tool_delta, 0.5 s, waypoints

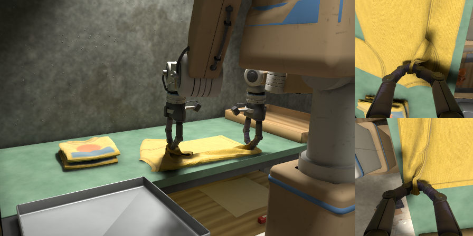R 254 343 1028, -2 100 2, -34 -2 94, 0, tips 0 -5 147, 0 11 148. L -10 330 973, -5 99 9, 47 11 -88, 0, tips 0 0 144, 0 -10 149. Base. Camera 1175, 0 24 97, 100 -1 0

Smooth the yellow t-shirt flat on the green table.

R500500504503499504500t500517491i500475488 L501500514500500500500t500489494i500527485 B500500500
